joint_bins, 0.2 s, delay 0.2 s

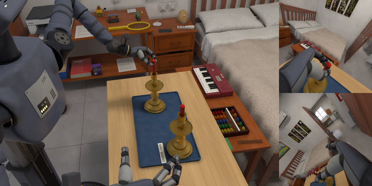R joints 28 36 11 115 -94 71 -118, 521 -209 556, 6 98 -19, 100 -6 -2, 96, tips 15 -12 123, 21 106 124, 4 106 125, -13 107 122, -28 104 102. L joints 50 114 -95 126 151 33 14, 396 522 323, 75 -32 -58, -39 -92 0, 14, tips 15 -30 124, 24 -59 126, 7 -60 125, -10 -42 56, -22 -42 51. Torso joints 861. Camera 592 -514 1005, -20 74 -64, 98 21 -6

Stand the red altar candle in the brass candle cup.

128 128 128 128 128 128 128 255 128 128 128 128 128 128 128 128 128 128 128 128 128 128 128 123 127 132 127 135 127 122 0 128 128 128 128 128 128 128 128 128 128 128 128 128 128 128 128
